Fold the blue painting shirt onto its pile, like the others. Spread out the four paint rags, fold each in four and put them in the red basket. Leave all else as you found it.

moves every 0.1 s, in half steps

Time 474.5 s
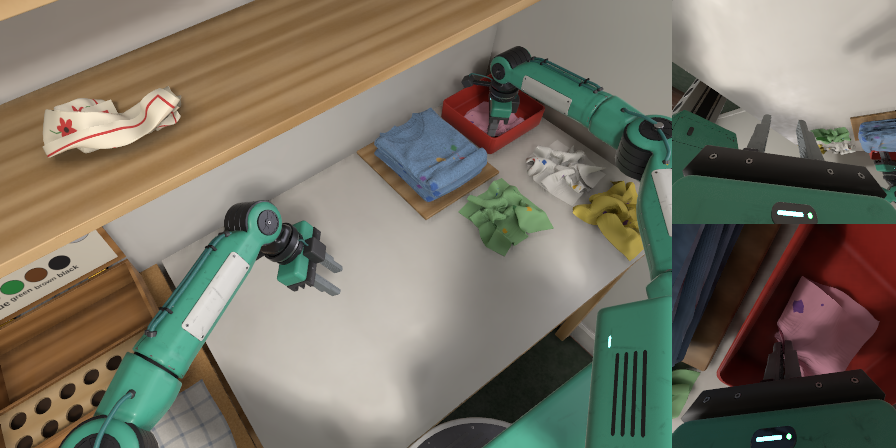C554 R592730488500600500518500598004e638666407 L488691357557582495510500600038e421650273

hold
hold
R501490502502500499490
R503480505506500498500
R505468511510500497500e499476498
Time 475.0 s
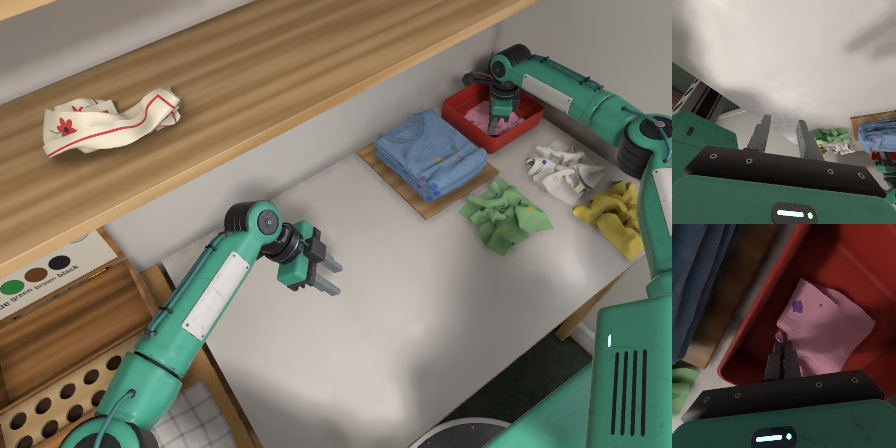C554 R592729489500600501518499598003e638665406 L488691357557582495510500600038e421650273

R506462515513500498500
R505454521513500498500
R507454524515500497500
R509454530517500496500
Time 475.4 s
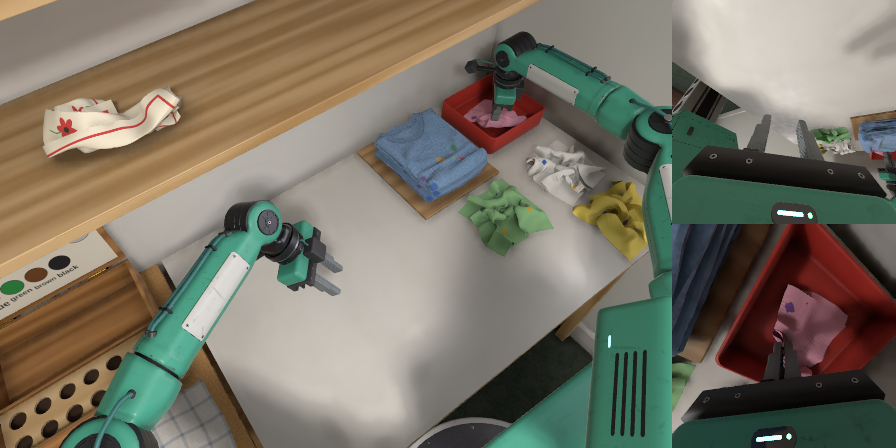C554 R594719494502599511518488598003e639660406 L488691357557582495510500600038e421650273

R507456534518500497500
R505458535518500497500
R507458537518500497500
R507458537519500496500
